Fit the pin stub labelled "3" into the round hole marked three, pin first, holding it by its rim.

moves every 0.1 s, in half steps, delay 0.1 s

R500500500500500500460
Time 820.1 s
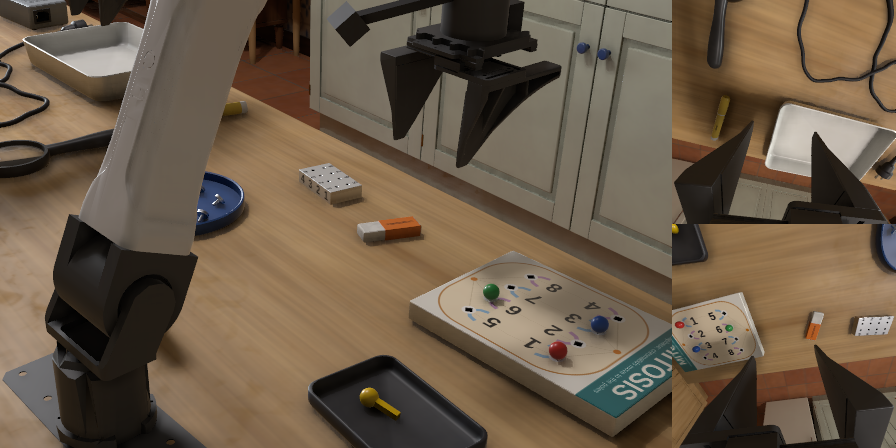C527 R523574435500600500431500572075 L421574543500600500431500572075

R479500511499500501460
R449500527497498503460
R422502543495496503474
R404504551493494505500
R397510553492494506500
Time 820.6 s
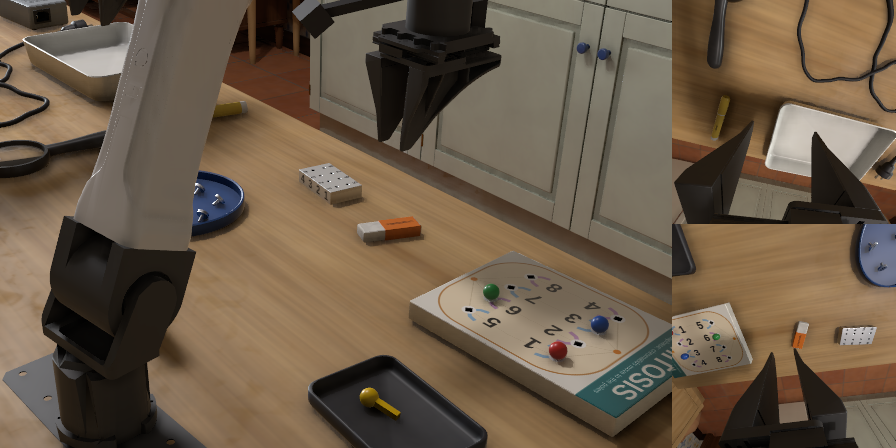C527 R511575442497600498429500571025 L421574543500600500431500572075

R396514554492494506500
R394518556491494508500
R394522559491494508500
R397530556489494509500
R397536553489494509500
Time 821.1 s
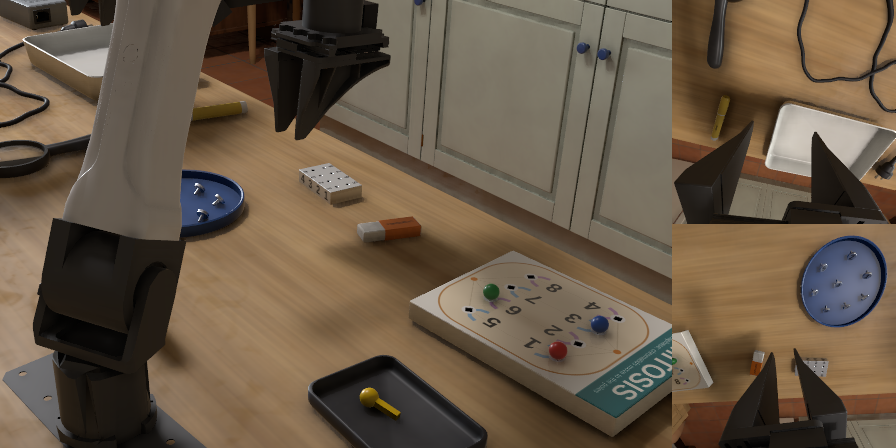C527 R487579456492599491426500567025 L421574543500600500431500572075

R401542548489492509500
R408544547489492509500
R423544539491494508500
R441540530492496506500
R461530519495496503500
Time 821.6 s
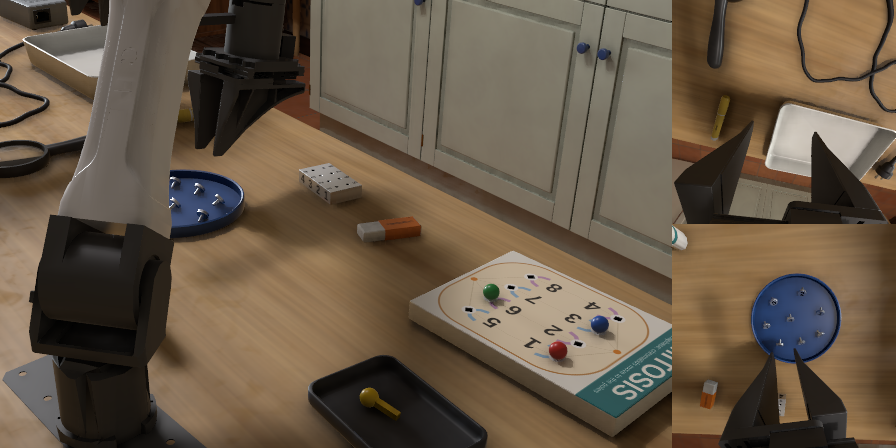C527 R467589465486597482422500563025 L421574543500600500431500572075

R481518512
R493506505499500501500
hold
hold
R503506508501494501500
R508514521506486502500
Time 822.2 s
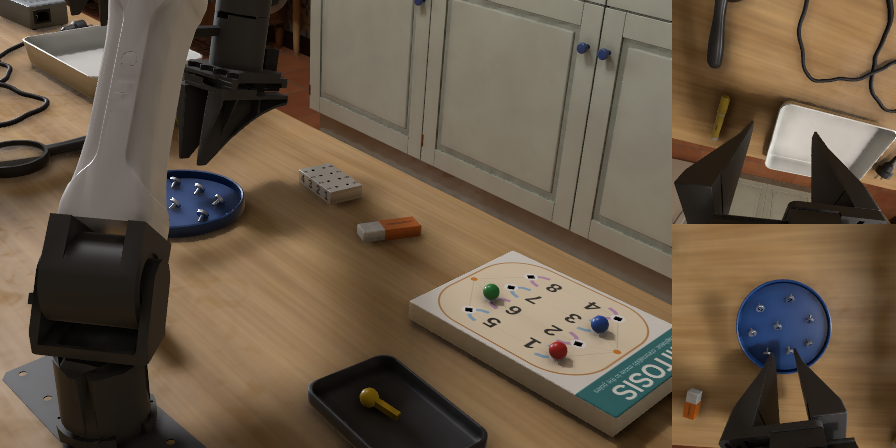C527 R465591467485597481421500562025 L421574543500600500431500572075

R508524524504482504500
R507534519498484506500
R505538512493490505500
R502532504
R501520501
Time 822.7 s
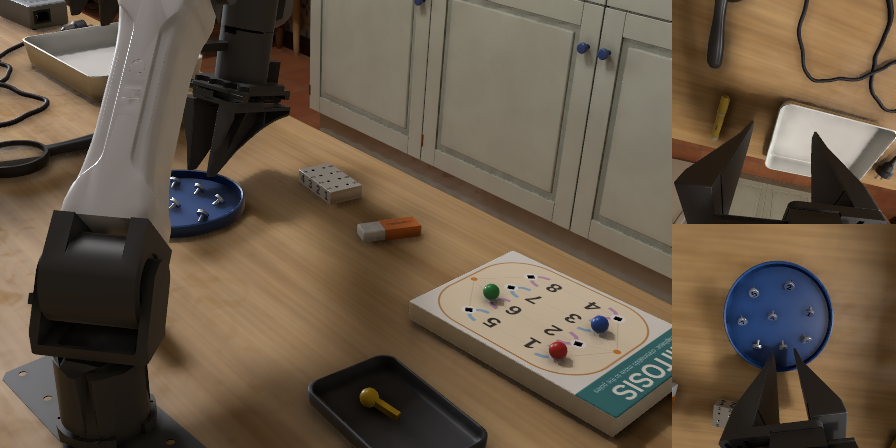C527 R467598471485597479415498553025 L421574543500600500431500572075

R500510500499500501500
hold
R500502500
hold
R500504500
R500508500
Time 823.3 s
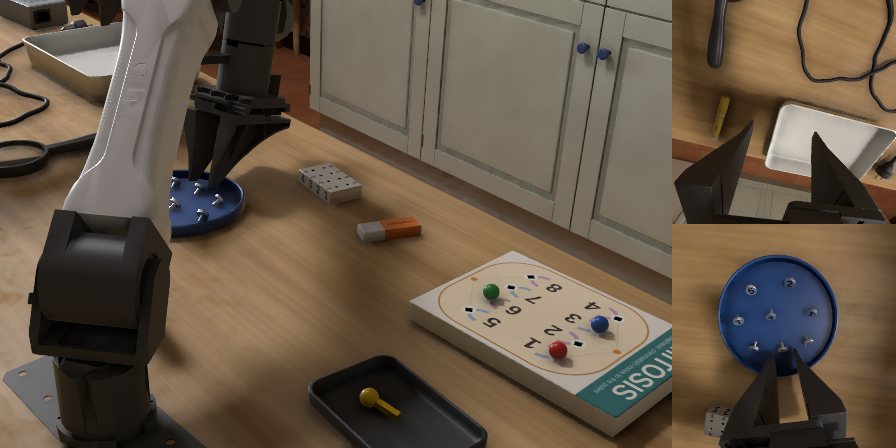C527 R467600471484596478415498553025 L421574543500600500431500572075

R500510500
R500506500
hold
hold
R500502500500500500484
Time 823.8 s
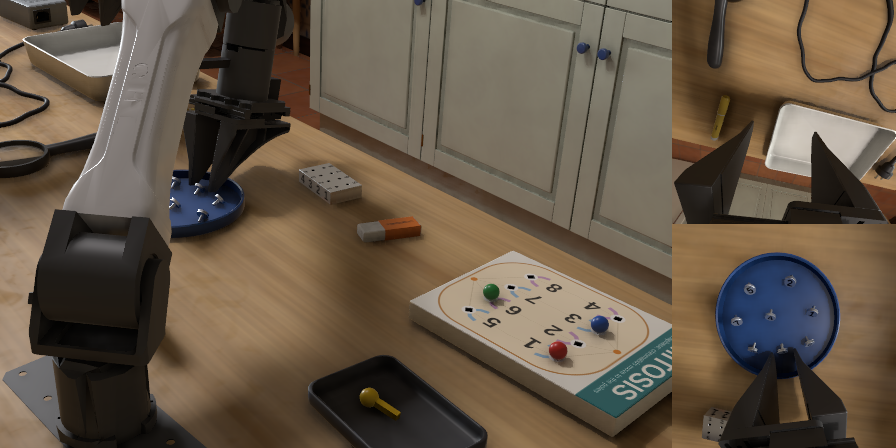C527 R467601471484596478415498553025 L421574543500600500431500572075

hold
hold
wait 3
R500488500508500494500
R500474500518498489500
R500462500525498484500
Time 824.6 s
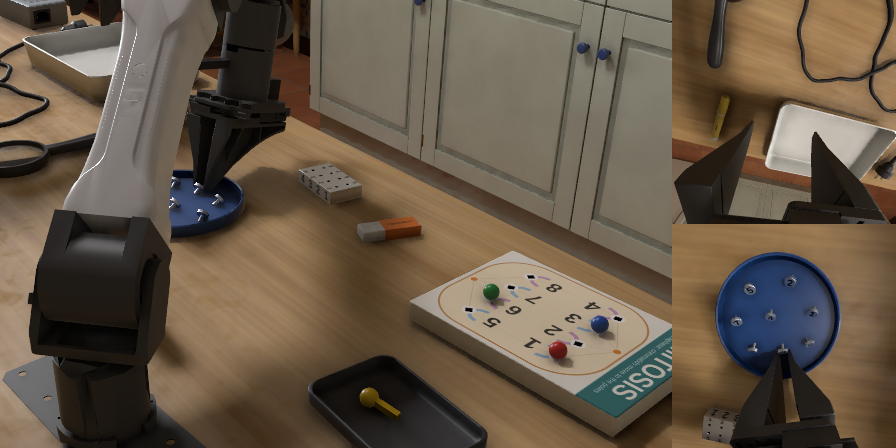C527 R466600471486597479415499553011 L421574543500600500431500572075

R499460499525500484500
R499472499516500488500
hold
R500496500
hold
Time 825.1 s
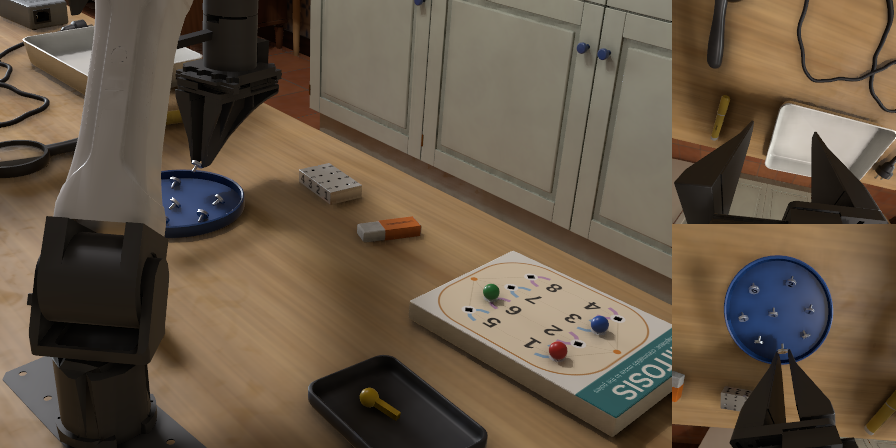C527 R466594471495600494414499552011 L421574543500600500431500572075

hold
R514494505512498492500
R530488508523494483500
R543486512529490480500
R550486513531490480500
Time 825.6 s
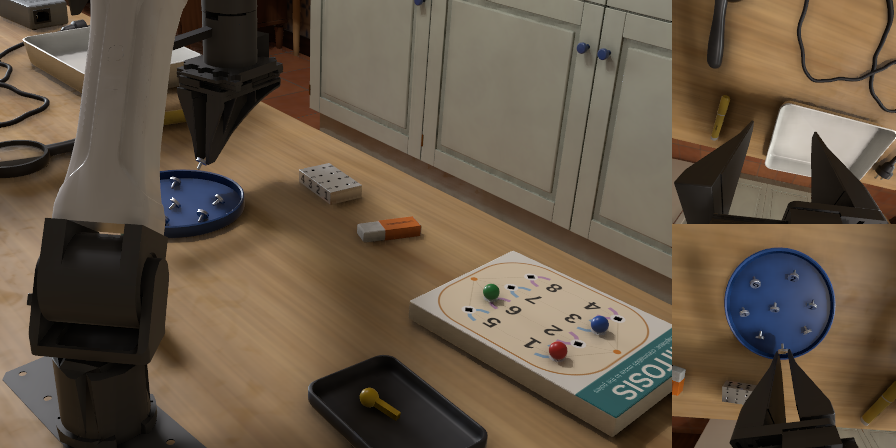C527 R470592472502600503413500550011 L421574543500600500431500572075

R556488515531490480500
R559490515531490480500
R562494515533490481500
R563498513533490481500
R562500515533490481500
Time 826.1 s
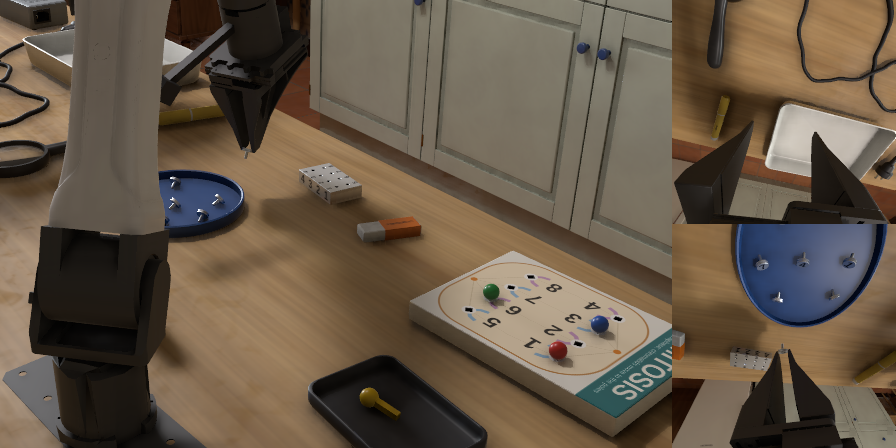C527 R483590475516594529410502543011 L421574543500600500431500572075

R559504515534490482500
R555506514533490484500
R550508513533490484500
R543510509529492486500
R534512506523494489500
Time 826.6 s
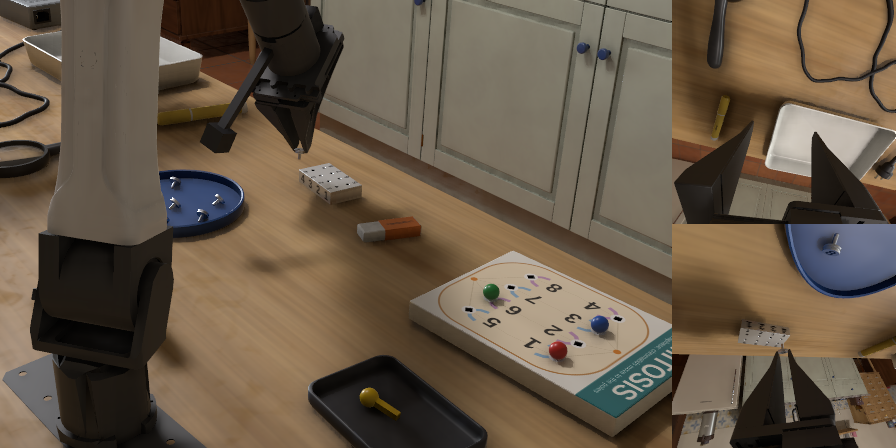C527 R496592479525580554407504537011 L421574543500600500431500572075

R520510504514496494500
R509504502
hold
hold
R499512501501498499500
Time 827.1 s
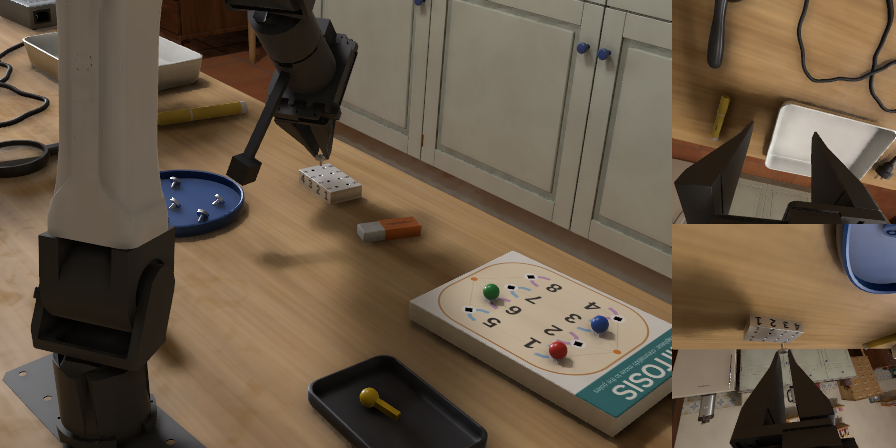C527 R500593479527575561407505535011 L421574543500600500431500572075

R500522503
R500518503
hold
hold
R499504501
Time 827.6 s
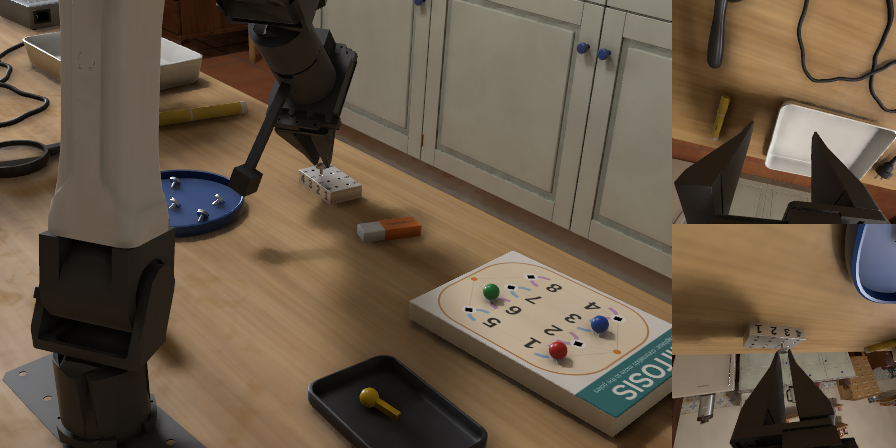C527 R500596479527574561406506535011 L421574543500600500431500572075

R497506503
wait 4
R499500501
hold
hold
R499506501
R499510501
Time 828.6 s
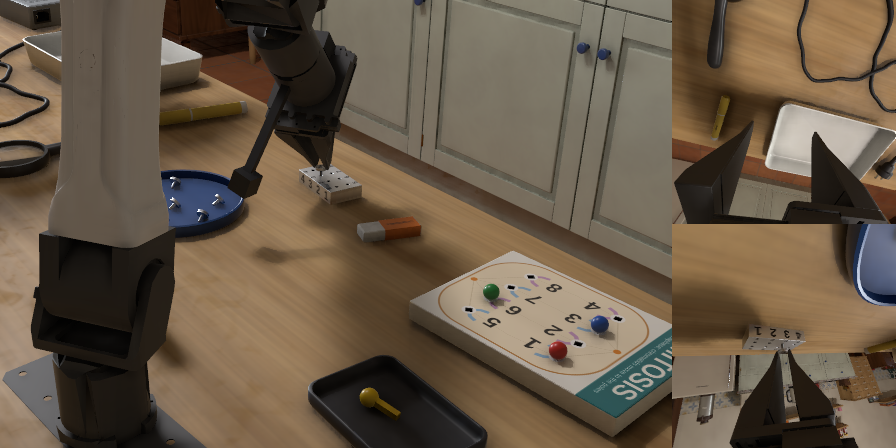C527 R499597480527574561406506534011 L421574543500600500431500572075

R500512500
R500510500
R500506500
hold
hold
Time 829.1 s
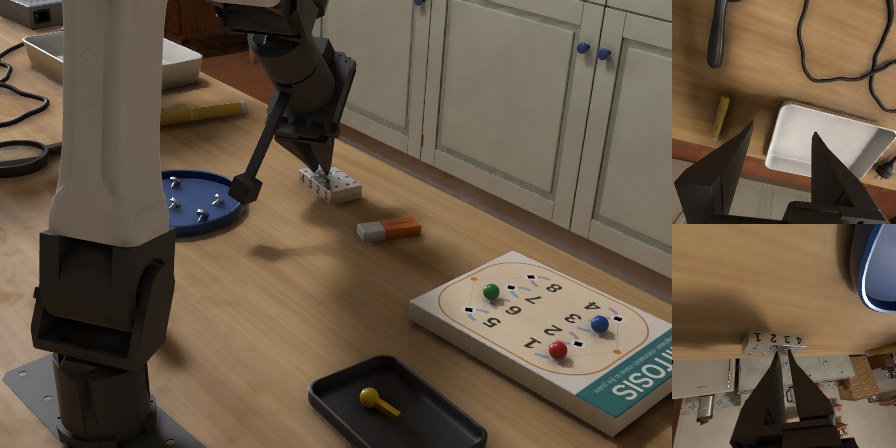C527 R499598480527574562406506535011 L421574543500600500431500572075

R500500500500500500504
R499500501500500500513
R497500500
R499498499
R499490499
R497478495
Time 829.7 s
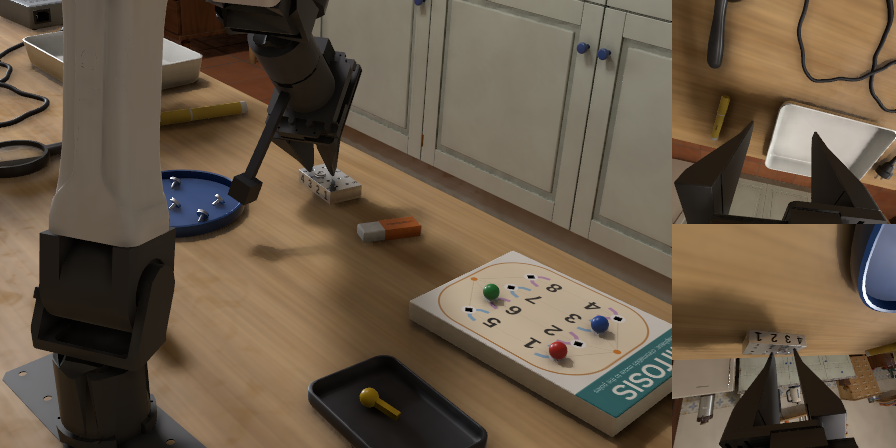C527 R499598480527574562406506535024 L421574543500600500431500572075

R494454486
R489434477
R485420468
R484418461
R485432465
